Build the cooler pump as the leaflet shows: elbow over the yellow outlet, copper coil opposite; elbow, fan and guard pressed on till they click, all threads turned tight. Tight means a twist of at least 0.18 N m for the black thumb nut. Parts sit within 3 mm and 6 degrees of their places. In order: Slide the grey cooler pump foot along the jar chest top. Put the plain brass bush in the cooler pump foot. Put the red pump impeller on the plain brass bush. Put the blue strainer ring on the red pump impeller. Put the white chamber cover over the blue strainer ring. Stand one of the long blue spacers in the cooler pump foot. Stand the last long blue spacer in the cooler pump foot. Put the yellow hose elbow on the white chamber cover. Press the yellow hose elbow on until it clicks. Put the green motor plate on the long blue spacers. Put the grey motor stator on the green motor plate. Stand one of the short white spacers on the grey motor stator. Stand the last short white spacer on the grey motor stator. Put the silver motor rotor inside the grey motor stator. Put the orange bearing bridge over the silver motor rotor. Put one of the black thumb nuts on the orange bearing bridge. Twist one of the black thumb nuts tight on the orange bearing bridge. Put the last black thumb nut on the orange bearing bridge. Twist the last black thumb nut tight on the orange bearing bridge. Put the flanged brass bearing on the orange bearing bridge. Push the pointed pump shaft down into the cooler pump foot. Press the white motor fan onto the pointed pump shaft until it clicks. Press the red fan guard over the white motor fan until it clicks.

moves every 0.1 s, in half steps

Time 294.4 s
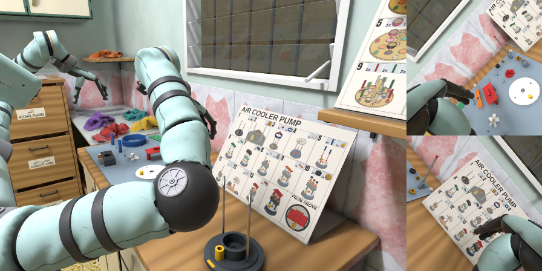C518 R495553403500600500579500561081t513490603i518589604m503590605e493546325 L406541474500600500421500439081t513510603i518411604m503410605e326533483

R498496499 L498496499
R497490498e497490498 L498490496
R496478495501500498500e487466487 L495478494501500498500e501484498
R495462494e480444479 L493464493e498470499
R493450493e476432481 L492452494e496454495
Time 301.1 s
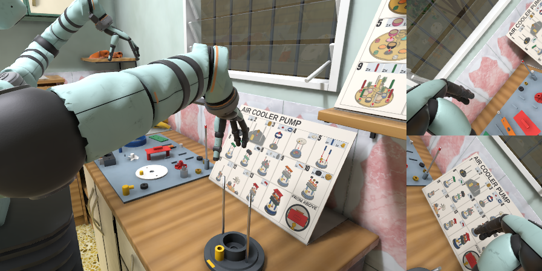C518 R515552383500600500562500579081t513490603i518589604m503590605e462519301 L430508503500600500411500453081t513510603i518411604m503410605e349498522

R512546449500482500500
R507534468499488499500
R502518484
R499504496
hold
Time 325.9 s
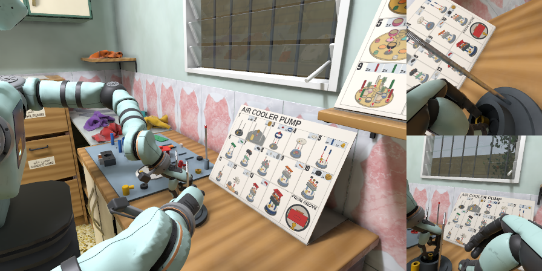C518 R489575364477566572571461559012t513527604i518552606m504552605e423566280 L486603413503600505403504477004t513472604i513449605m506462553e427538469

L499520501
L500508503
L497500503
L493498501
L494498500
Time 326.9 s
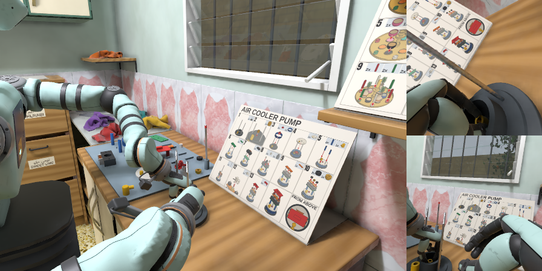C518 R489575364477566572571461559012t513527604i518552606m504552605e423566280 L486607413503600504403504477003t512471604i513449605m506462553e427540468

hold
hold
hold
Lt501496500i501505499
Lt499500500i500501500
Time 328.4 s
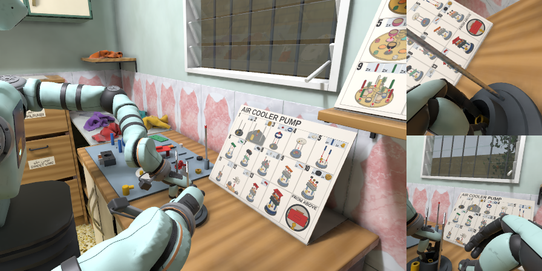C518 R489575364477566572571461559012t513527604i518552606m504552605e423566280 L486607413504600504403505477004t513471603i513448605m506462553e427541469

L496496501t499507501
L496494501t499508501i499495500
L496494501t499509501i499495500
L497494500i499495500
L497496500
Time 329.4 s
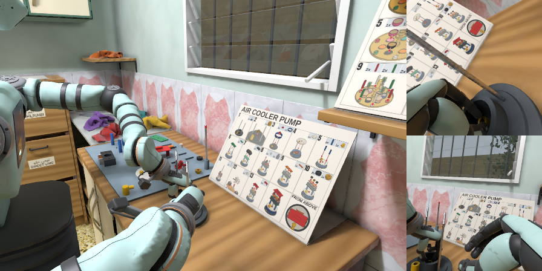C518 R489575364477566572571461559012t513527604i518552606m504552605e423566280 L486606413504600504403505477000t513470602i514451603m506463557e427540469

L499474501t500506502i499495502m500500503
L496466501i499494502
L496464501
L497470500m500500502
L497484500m500500502
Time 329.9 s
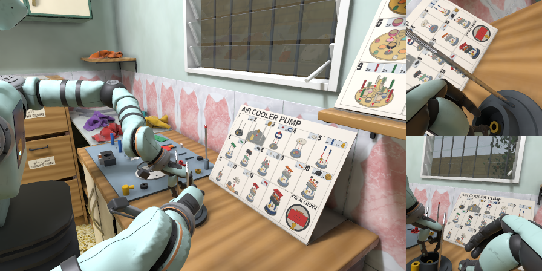C518 R489575364477566572571461559012t513527604i518552606m504552605e423566280 L486599413504600504403505477008t513475604i513446605m506463560e427536470

hold
hold
hold
Lt500504501i500495501m499500503
Lt500513502i500487502m499496520
Lt500525501i501476501m498477537
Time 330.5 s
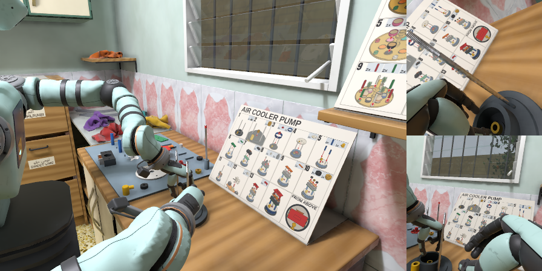C518 R489575364477566572571461559012t513527604i518552606m504552605e423566280 L486599413504600505403505477021t513483606i513437607m506463574e427535470

Lt500528499i504473499m497457538
Lm498457523
Lt500513497i504488497m501468507
Lt500507498
Lm501492500
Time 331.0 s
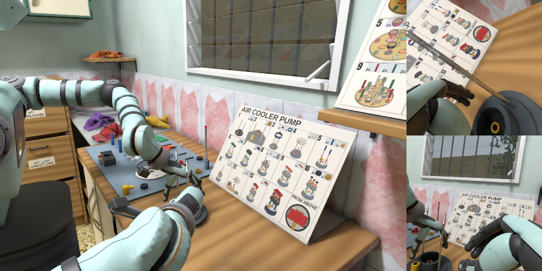C518 R489575364477566572571461559012t513527604i518552606m504552605e423566280 L486599413504600505403505477081t513509604i518411604m503413605e427535470

hold
hold
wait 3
L499470501t500496501i500504501m500504499
L499440501t500492502i500506502m500501500
L496418501t500488502i500509502m500502500
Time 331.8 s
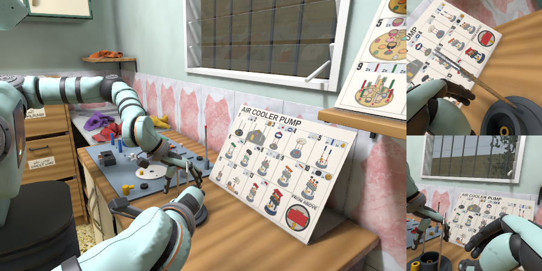C518 R489575364477566572571461559012t513527604i518552606m504552605e423566280 L486591413504600504403505477079t513506605i518415605m503413605e427532471

L496402501t500499500i500501500m500502500
L496396507e493434504
L496402518t500500499i500500499
L492426547501502501500t500492500i500508500m500506500
L491456576t500487500i500513500m500512500
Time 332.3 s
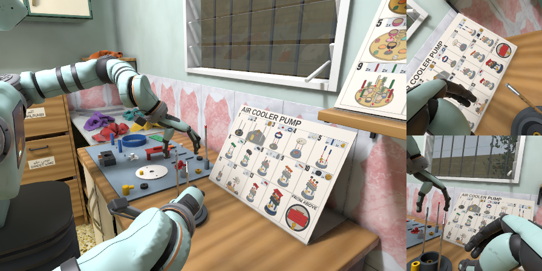C518 R489575364477566572571461559012t513527604i518552606m504552605e423566280 L486567420504600505403505478067t513499605i518421605m504418605e424516477

L490492593500504503500t500488500i500513500m500512500
L489520597500504503500t500488500i500512500m500512500
L490532596500502503500t500488500i500512500m500512500
L489536595500502503500t500495500i500505500m500512500
L488536593501504501500t500497500i500505500m500505500
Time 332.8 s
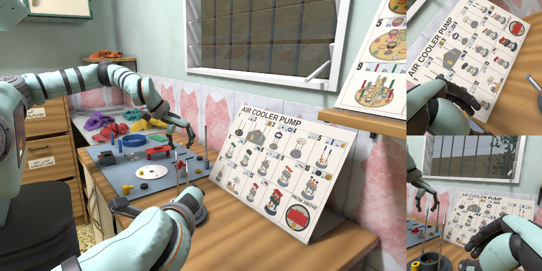C518 R489575364477566572571461559012t513527604i518552606m504552605e423566280 L483574447502600504402503481034t513484605i518438605m504437605e414522498

L489536595501504501500t500501500i500501500m500500499
L489534595500502503500t500496499i500504499m500500499
L489534595500502503500t500499500i500501500m500502500
L489536595501504501500t500498500i500501500m500500501
L489536595501504501500t500495499i500503500m500501500
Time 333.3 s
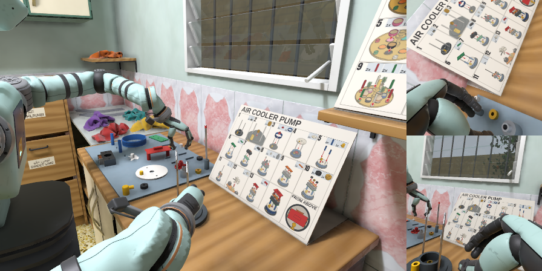C518 R489575364477566572571461559012t513527604i518552606m504552605e422566280 L481585473500600505401501485031t513482604i518440605m504438605e401530514

L489534595501504501500t499500500i500499500
L489534589t500496500i500502500m500502500
L492538569501502501500t500501500i500498500
L494540542t500501500
L496524518
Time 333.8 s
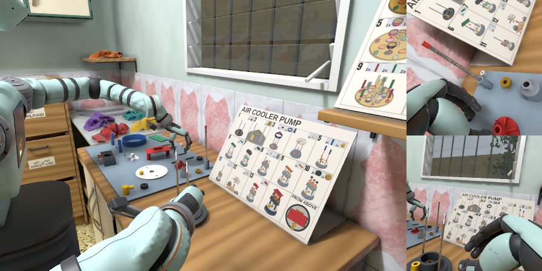C518 R489575364477566572571461559012t513527604i518552606m504552605e422566280 L479596491499600506401500487028t513481604i518440605m504440605e392537520

L497504506
hold
hold
L497512500
L497528500
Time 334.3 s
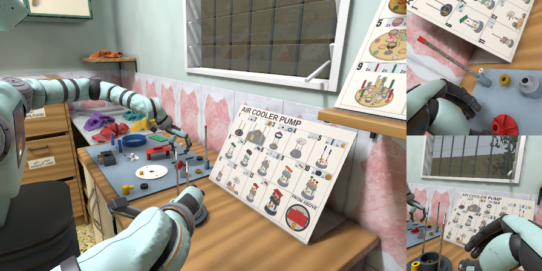C518 R489575364477566572571461559012t513527604i518552606m504552605e422566280 L479598492499600506401500487029t513481604i518440605m504440605e392538520

L499534501
L499534501
L499532499499500499500
L497530500
L497516500
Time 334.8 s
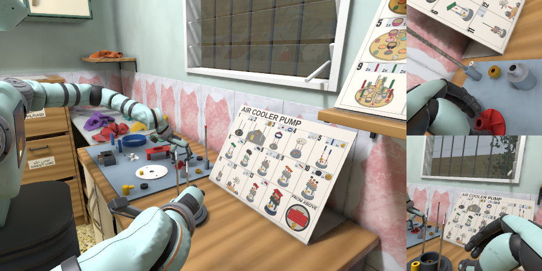C518 R489575364477566572571461559012t513527604i518552606m504552605e422566280 L480607492499600505401500487029t513481604i518440605m504440605e392544520

L497502500500500500500
L497498500
Lt500498500i500502500m500503500
Lt500496500i500504500m500505500
Lm500505500
Lt500496500i500504500m500505500
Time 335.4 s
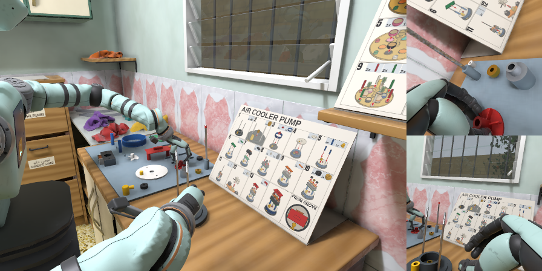C518 R489575364477566572571461559012t513527604i518552606m504552605e422566280 L480608491499600505401500487021t513478604i518443605m504445605e392545519

Lt500497500i500504500m500505500
Lt500497500i500504500m500505500
Lt500497500i500504500m500505500
Lt500497500i500504500m500505500
Lt500497500i500504500m500505500
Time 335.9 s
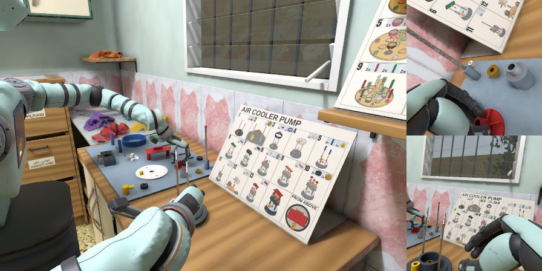C518 R489575364477566572571461559012t513527604i518552606m504552605e422566280 L480608491499600505401500487012t513475604i518449605m504451606e392545519

Lt500501500i500504500m500500499
Li500504500m500499499
Li500505500
Li500505500
Lt500498500i500501500
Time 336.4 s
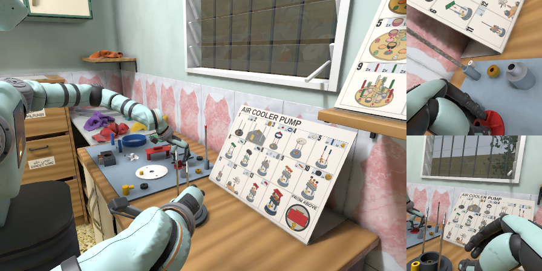C518 R489575364477566572571461559012t513527604i518552606m504552605e422566280 L480608491499600505401500487011t513476604i518455606m504451605e392545519

Lt500493499i500503499m500502500
hold
hold
Lt500495499i499502499m500504499
Lt500494498m500504498
